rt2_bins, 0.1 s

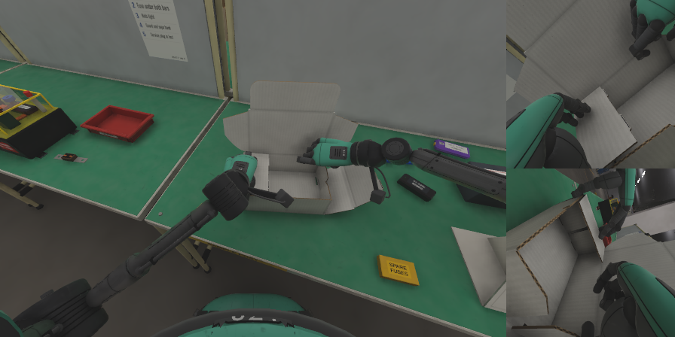R 503 -179 81, 55 15 -82, 2 98 19, 26, tips 14 19 106, 16 76 108, 6 43 74, -10 40 66, -21 39 60. L 431 12 88, 26 -2 -96, -95 15 -26, 96, tips 15 9 123, 21 -104 125, 3 -104 126, -12 -95 124, -28 -104 102. Base. Head 0 46. Camera 114 1 529, 63 0 -77, 0 -100 0

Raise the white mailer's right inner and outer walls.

0 128 128 128 128 128 128 181 128 128 128 128 128 128 128 128 128 128 128 128 128 128 128 128 128 125 130 131 128 1 128 128 128 128 128 128 128 128 128 128 125 128 128 128 128 128 128 128 128 128
